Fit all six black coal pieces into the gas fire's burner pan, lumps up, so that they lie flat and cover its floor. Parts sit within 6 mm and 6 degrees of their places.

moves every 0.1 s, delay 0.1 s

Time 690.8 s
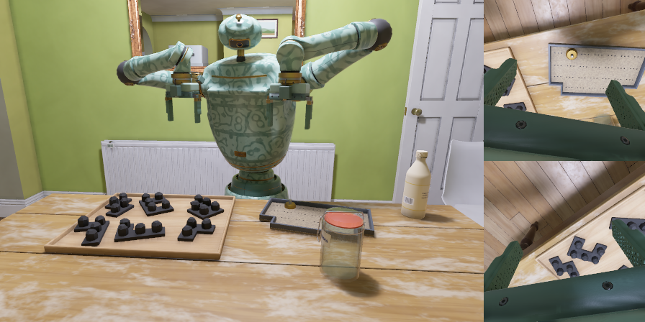C515 R451533514500600500588500453110e391489554 L538533482500600500588500453110e605462501

hold
B501501503
R500499501 B503503511
L501500500 B507505523
B510507534
R501500499 B513510544
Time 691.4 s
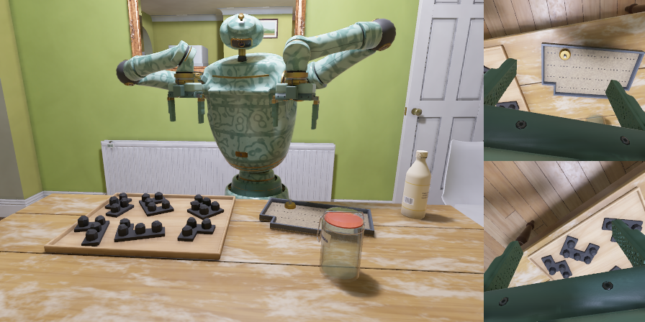C515 R454532511500600500590500456110e393489549 L542533481500600500590500456110e609462502

B515513553
B517515561
B519516567
B521517571
B521517573
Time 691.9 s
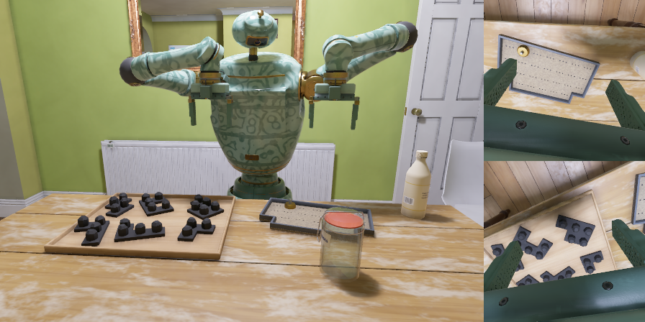C515 R481533486500600501597500478110e410489514 L573533477500600500598500478110e631462512

B521518574
L500499501 B521518573
B520517570
B518515565
B517514559
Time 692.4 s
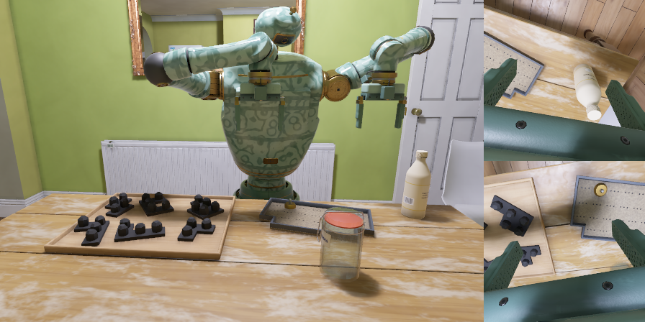C515 R515533468500600501600500502110e443489474 L607533482500600501600500502110e656462532

B515512551
B512510542
B509507531
B506504520
hold
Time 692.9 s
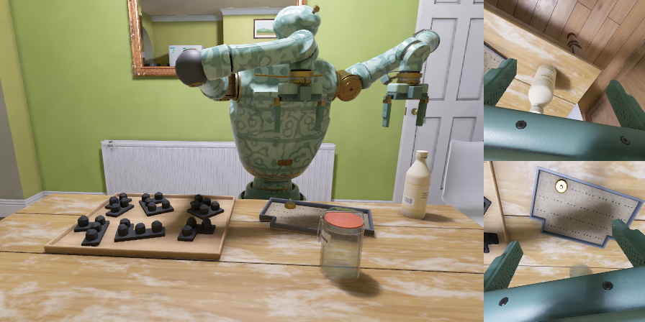C515 R542533460500600501598500520110e470489453 L629533490500600500598500520110e669462548

hold
hold
hold
hold
R495501500500502500491
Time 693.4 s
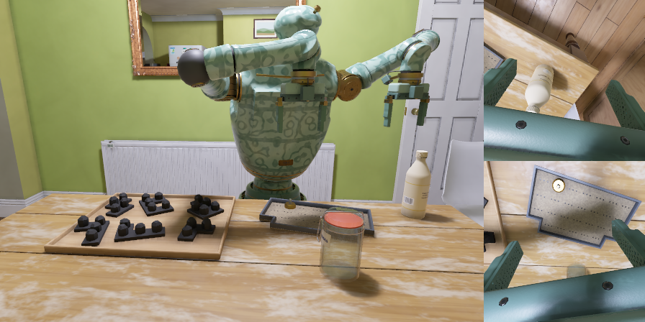C515 R543533460500600501598500521110e472489452 L631533491500600500598500521110e670462549

R489503500500506500500
R479507499500511500500
R470512498500515500500
R458516497500521500500
R449519496500526500500
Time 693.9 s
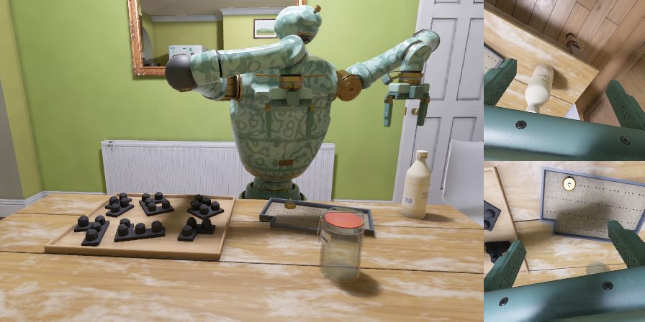C515 R533537459500600501600500503101e463492453 L631533491500600500598500521110e670462549

R444521497500529500500
R444521499500529501500
R445521500500528501500
R445521501500528501500
R445521502500529501500
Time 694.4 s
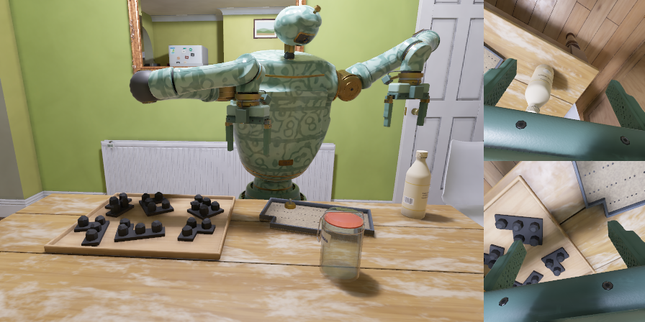C515 R507547458500600500590500457101e435501467 L631533491500600500598500521110e670462550

R445521504500529500500
R446521506500528500500
R446520508500528501500
R446520509500528501500
R446521510500528501500
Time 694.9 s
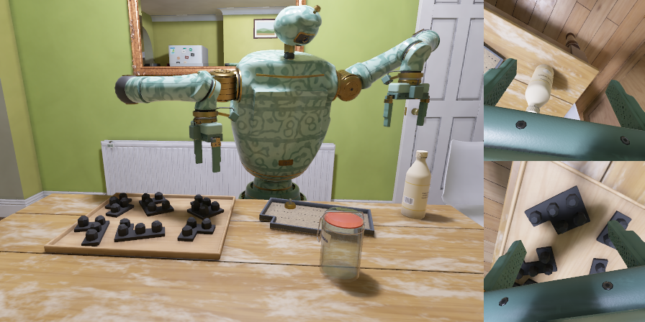C515 R474560460500600500551500414101e413504494 L631533491500600500598500521110e670462550

R446521512500529500500
R447521513499529500500
R447521514499528501500
R449521515500527501500
R456519514500524500500
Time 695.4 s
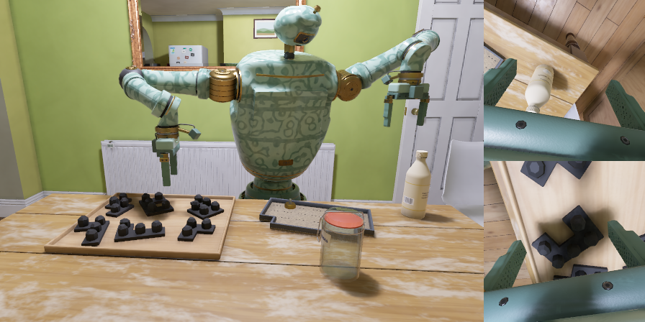C515 R446571467500600500500500400101e405496522 L631533491500600500598500521110e670462550

R465517511500519500500
R476514507500512500500e500500513
R486510504500507500500
R494505502
R499501501500501501500
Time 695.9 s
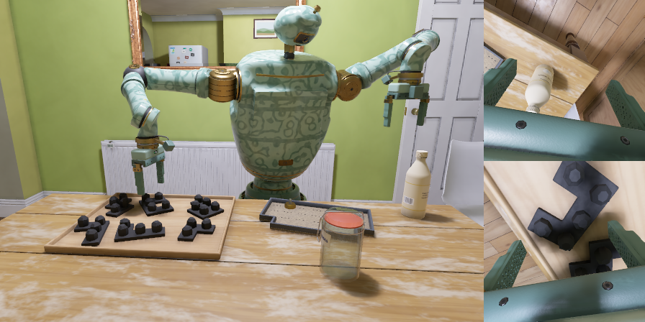C515 R432579471501600500474500403101e406494533 L631533491500600500598500521110e670462549

R500500500
hold
hold
hold
R501504501
R502509502
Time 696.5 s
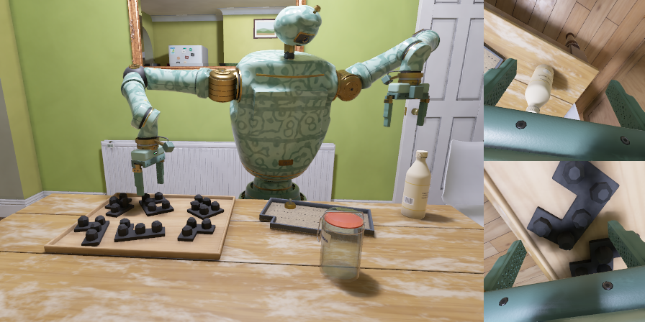C515 R431580471500600500473500404101e406494532 L631533491500600500598500521110e670462549

R502513501
R502514501500499500500
R501514501
R500513502
R500510501
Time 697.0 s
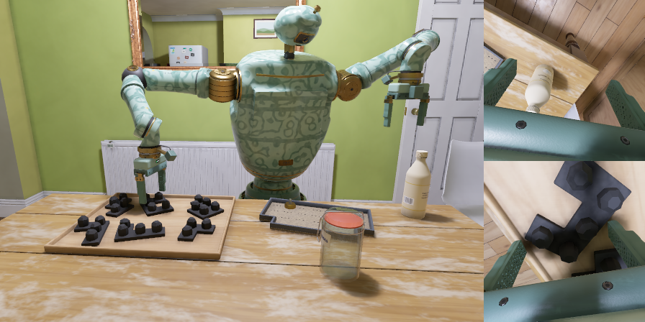C515 R432587472500600500474500403101e405495529 L631533491500600500598500521110e670462549

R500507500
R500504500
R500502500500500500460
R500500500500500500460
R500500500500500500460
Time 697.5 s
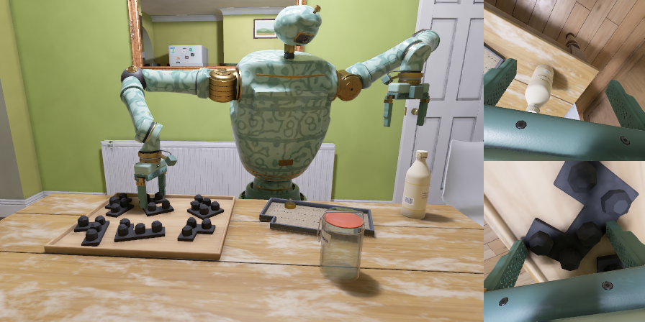C515 R432590472500600500474500403097e405496527 L631533491500600500598500521110e670462549

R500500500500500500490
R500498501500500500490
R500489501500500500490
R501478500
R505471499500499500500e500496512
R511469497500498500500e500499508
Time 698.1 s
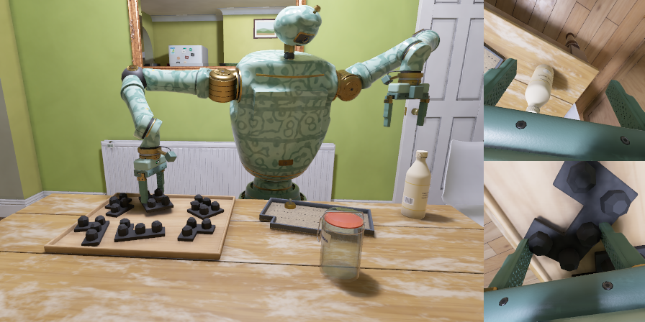C515 R432585472500600500474500403082e405495530 L631533491500600500598500521110e670462549

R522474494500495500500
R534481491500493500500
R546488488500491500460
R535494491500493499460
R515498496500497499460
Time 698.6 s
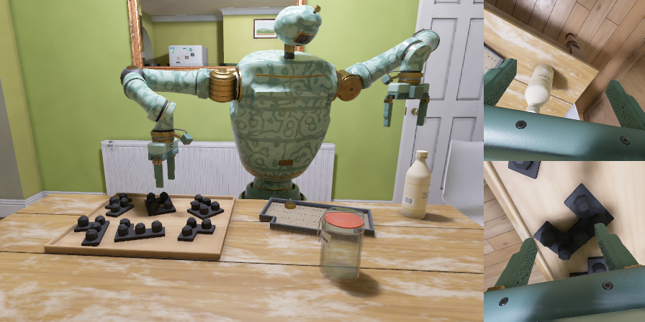C515 R444574469499600500482500402072e405496524 L631533491500600500598500521110e670462549

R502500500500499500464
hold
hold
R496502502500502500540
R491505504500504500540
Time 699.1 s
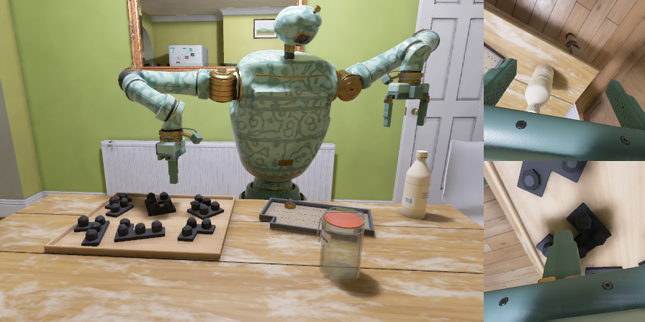C515 R450573467500600500487500401000e406497521 L631533491500600500598500521110e670462549

R484510506500508500540
R478514508500511500540
R474517510500512500540
R475516510500512500522
R481511508500509500500
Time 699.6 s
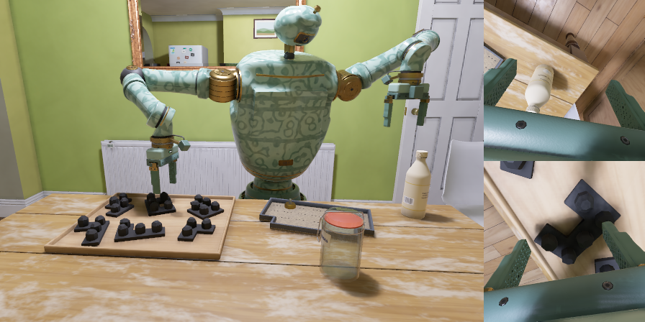C515 R441579470500600500472500404089e405495527 L631533491500600500598500521110e670462549

R488506505500506500500
hold
R498500501
hold
R500500500
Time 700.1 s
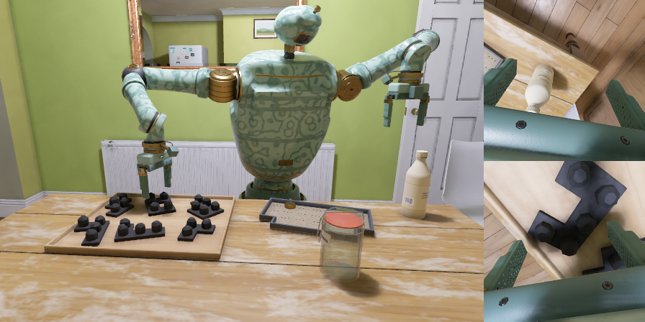C515 R435583473500600500463500407100e405494530 L631533491500600500598500521110e670462549

hold
R500504500
R500508500
R500511500
R501512500
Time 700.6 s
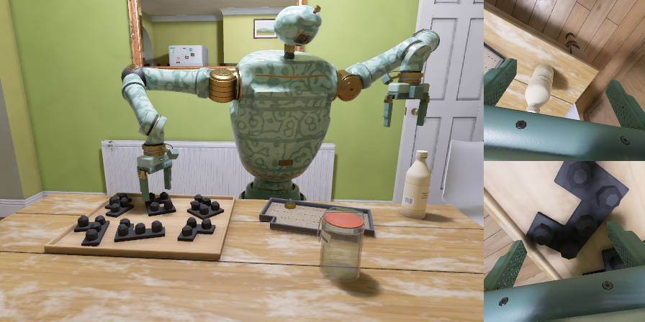C515 R435585472500600501463500407100e405494529 L631533491500600500598500521110e670462549

R501510500
R500508501
R500505501
R500503500499499500460
R500501500499499500460
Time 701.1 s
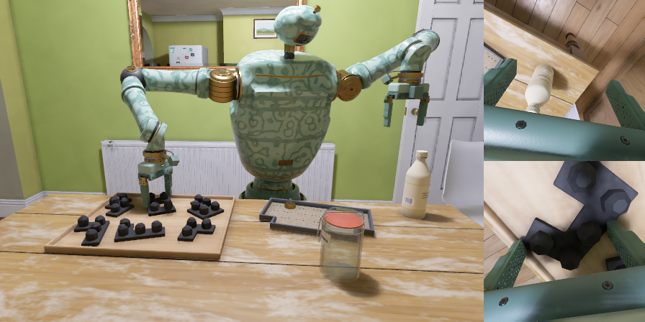C515 R436590473500600500463500407100e405496526 L631533491500600500598500521110e670462549

R500500500500500500460
R500500500500500500490
R500498500500500500490
R500489501500500500490
R501478501e500497513
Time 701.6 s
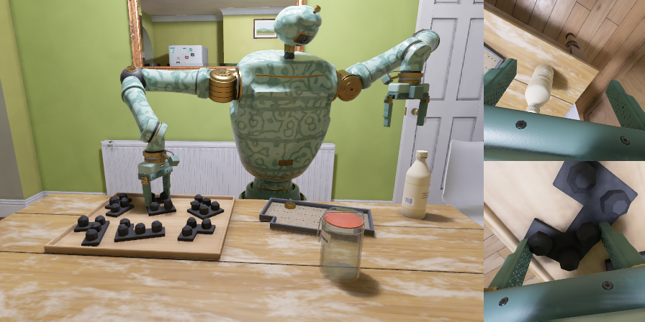C515 R436589472500600500464500407081e405496526 L631533491500600500598500521110e670462549

R505471499500499499500
R511469497500497499500
R521473494500495500500
R532480491500492500500
R544488487500489500500
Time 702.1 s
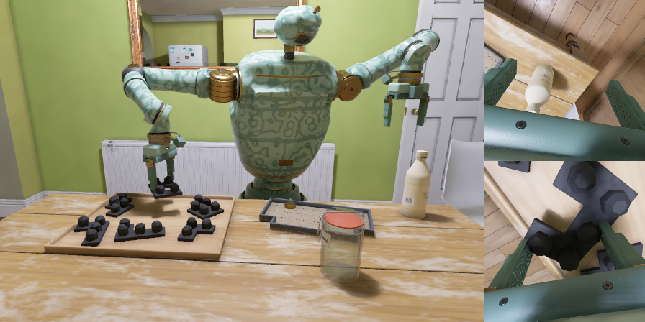C515 R442575471500600500469500405081e405494529 L631533491500600500598500521110e670463549

R554493485500486500500
R559496486500485500500
R559498487500486500500
R559500489500486500500e522523440
R559500491500485500500e527518441
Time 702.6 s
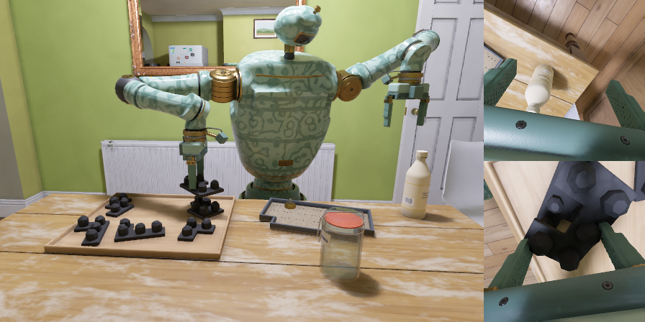C515 R472572463500600500494500400081e409504504 L631533491500600500598500521110e670462549

R559499494500485499500e534516444
R560499496500485499500
R560499498499485499500
R560500500499485500500
R561501503500486500500
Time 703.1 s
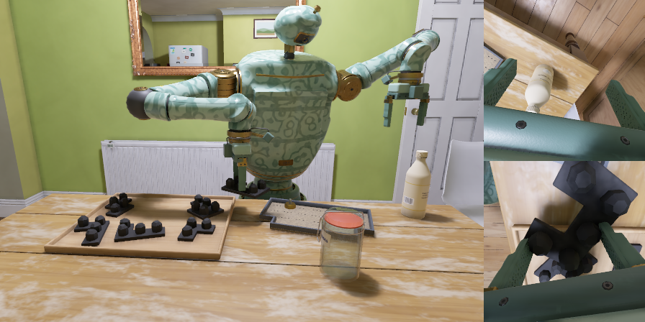C515 R500572461500600500519500402081e429513473 L631533491500600500598500521110e670462549

R559503504500486499500
R550505505500488499500
R540508504500490499500
R527510503500493499500
R516510502500496499500
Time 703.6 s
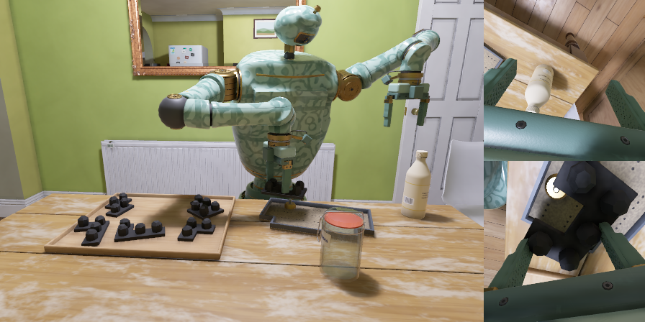C515 R529575463499600500541500409081e456518457 L631533491500600500598500521110e670462549

R506508501
R501504500
R500501500
hold
hold
hold
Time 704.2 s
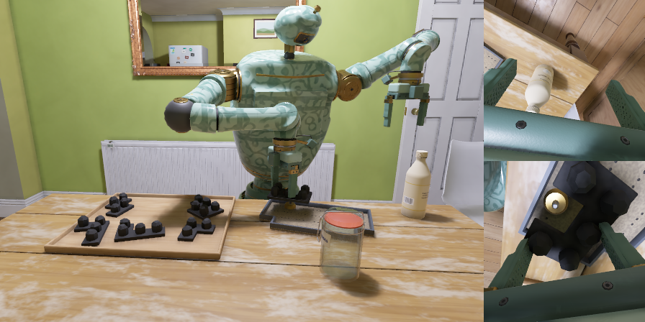C515 R533578463500600500544500410081e460520456 L631533491500600500598500521110e670462549

hold
hold
R499499501
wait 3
R500505502500499500500
R500511503500498500500
R500515503
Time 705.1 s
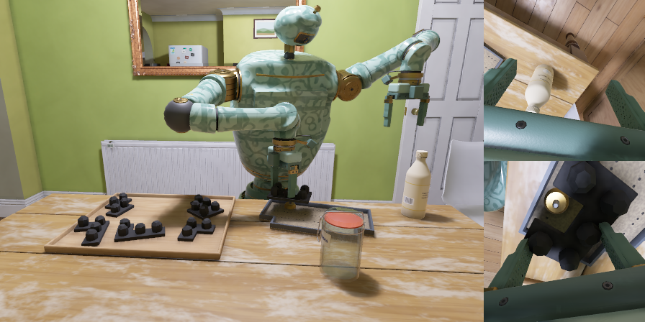C515 R533579463500600500545500411081e460520456 L631533491500600500598500521110e670462549

R500515502
R500514501
R499512501
R500509501
R500506501
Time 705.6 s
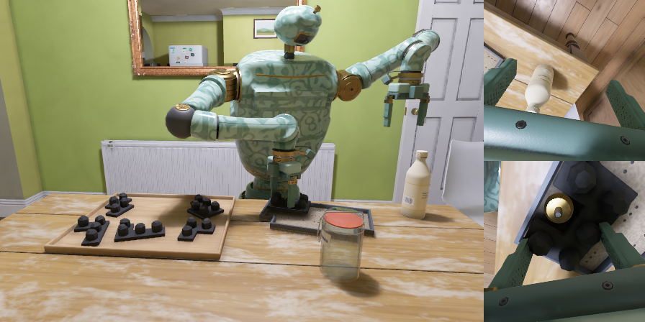C515 R533587464500600501546500411081e461524457 L631533491500600500598500521110e670462549

R499504501
hold
hold
R500500500
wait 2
R500499501500500500518
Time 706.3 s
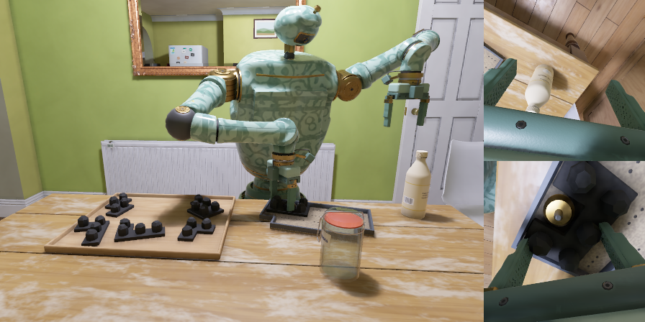C515 R533589464500600500546500411081e460526458 L631533491500600500598500521110e670462549

hold
hold
R500500500
R500498500
R500490500
R499480500
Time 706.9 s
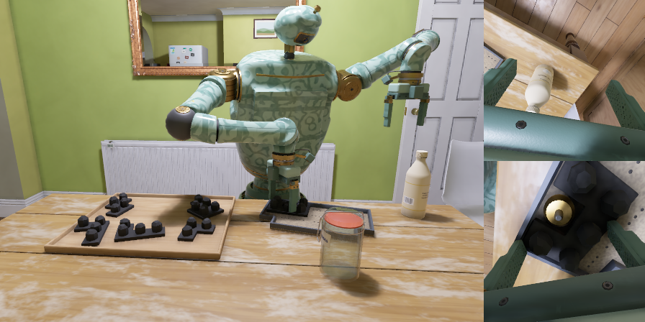C515 R533589464500600501546500411099e461526458 L631533491500600500598500521110e670462549

R495476501500501500500
R489477500500502500500
R478483499500505500500
R468489497500508500500
R456493495500511500500
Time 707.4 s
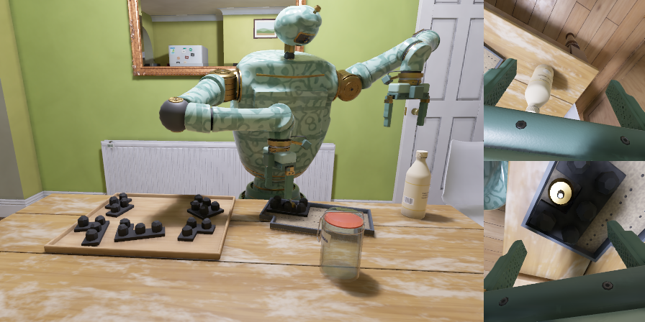C515 R529579464500600500544500410099e455519458 L631533491500600500598500521110e670462549

R446496495500513500500
R441500495500514500500
R441502495500514501500
R441505494500514501500
R443509495500514501500
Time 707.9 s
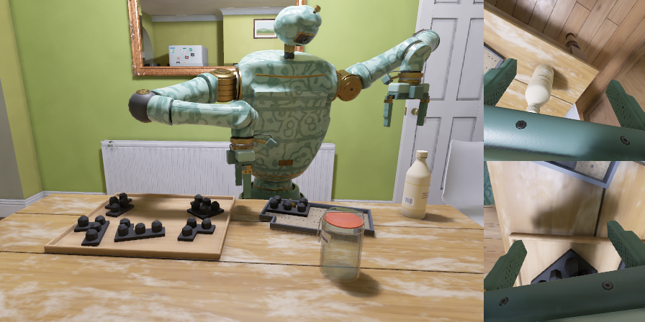C515 R500577461501600500520500402099e428514474 L631533491500600500598500521110e670462550

R451510495500512500500
R461510496500509500500
R474507497500506501500
R484503499500504501500
R493501500
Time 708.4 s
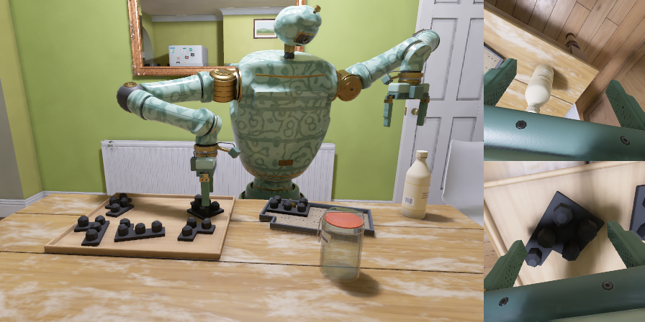C515 R476582458500600500501500400099e414510493 L631533491500600500598500521110e670462550

R498500500
hold
hold
R501504501
R501509501500499500500
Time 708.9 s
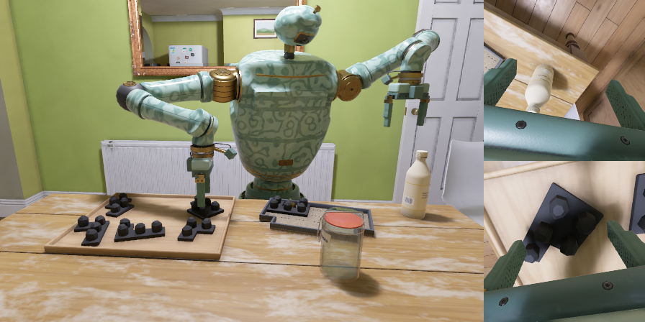C515 R475583458500600500499500400099e414509494 L631533491500600500598500521110e670462549

R501512500
R500512500500499500500
R500510500
R500508500
R500505500
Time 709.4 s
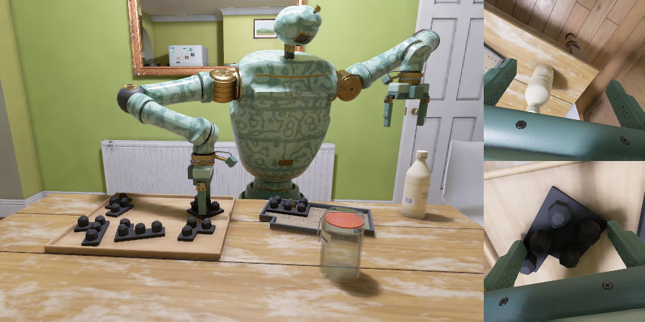C515 R475589458500600500501500400099e415511493 L631533491500600500598500521110e670462549

R500503501500500500460
R500501501500500500460
R500500501500500500460
R500499500500500500490
R500498500500500500490
R500489500500500500490
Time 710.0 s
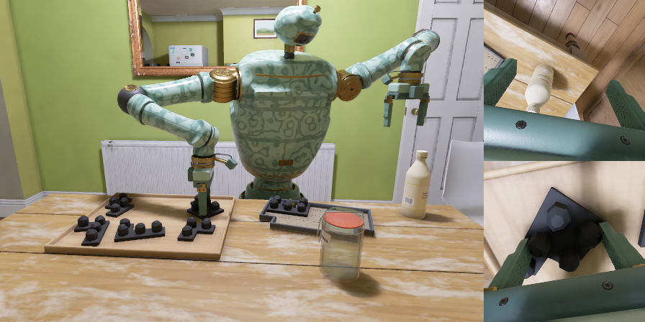C515 R475590458500600500501500400082e415512492 L631533491500600500598500521110e670462549

R501478501
R505470500500499500500
R511468497500497500500
R522473494500495500500
R534480491500493500500
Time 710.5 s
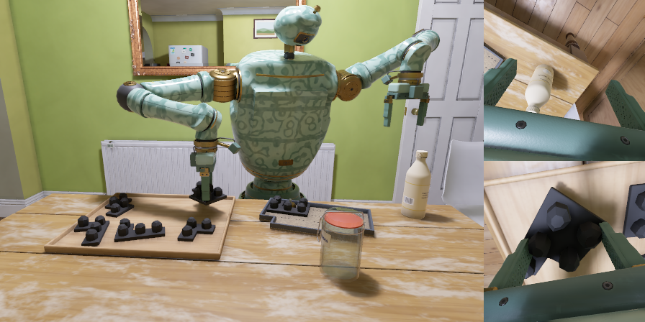C515 R478577457500600500503500400082e415509492 L631533491500600500598500521110e670462549

R548487487500490500500
R558492484500488500500
R562496483500487500500
R562498483499487499500
R562500483499487499500
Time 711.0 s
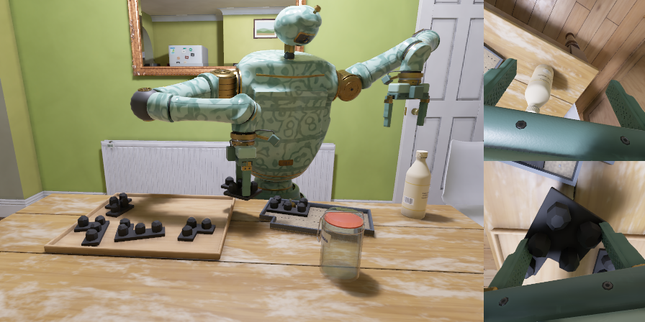C515 R506572450499600501524501403082e433513470 L631533491500600500598500521110e670462549

R560502484499487499500
R551506486500488499500
R540508489500491499500
R527511493499494500500
R516511496499497500500
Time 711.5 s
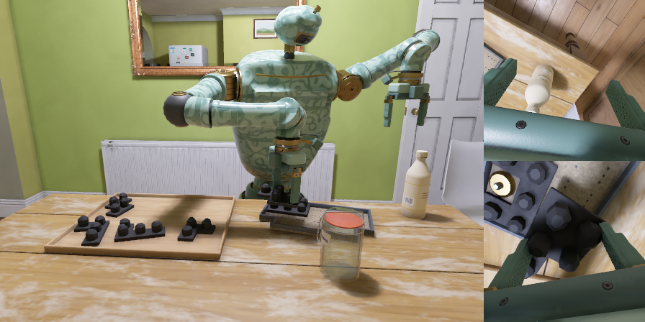C515 R532574443500600501542501409082e460516455 L631533491500600500598500521110e670462549

R507508498
R501504499500499499500
hold
hold
hold
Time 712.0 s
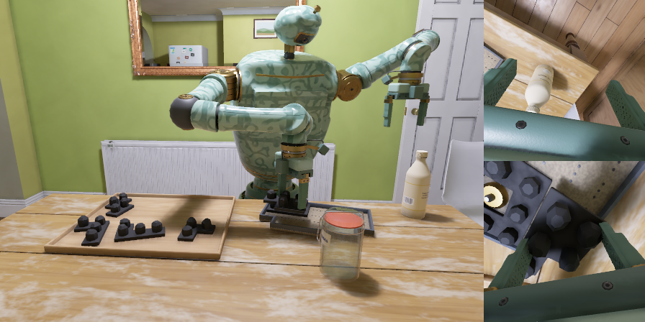C515 R536578442500600500545500411082e465518454 L631533491500600500598500521110e670462549

R500506500
R500513500
R500517500500499500500
R501517500
R500514500
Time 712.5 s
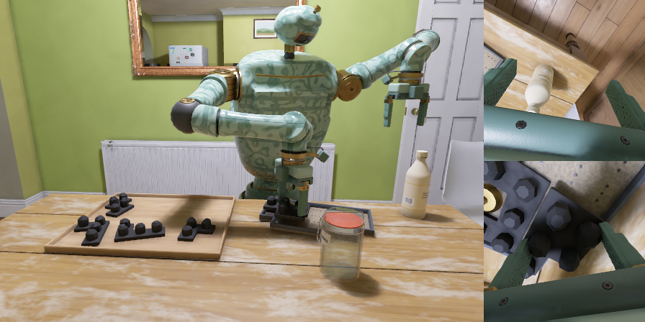C515 R536584441500600501546500411082e465520455 L631533491500600500598500521110e670462549

R500512501
R499509501
R499506501
R499504501
hold
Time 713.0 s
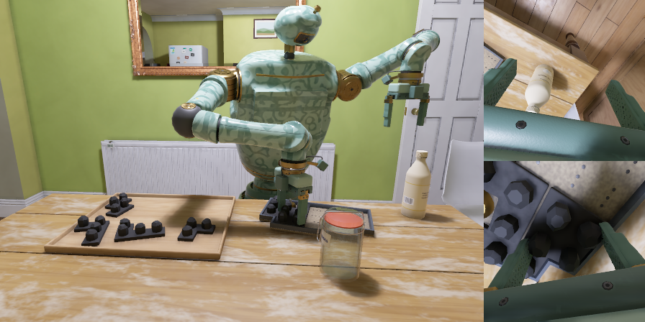C515 R536589442500600500546500411082e466523456 L631533491500600500598500521110e670462549

R500500500
R500500500
hold
hold
R500500500500500500518
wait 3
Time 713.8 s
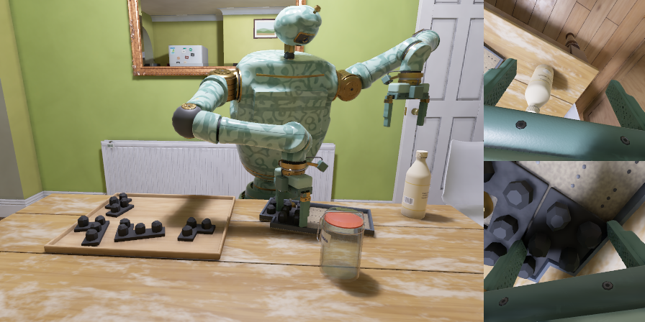C515 R536590441500600500546500411099e466524456 L631533491500600500598500521110e670462549

R500494501
R500484501
R498477500500502500500
R493476499500504500500
R485480497500509500500
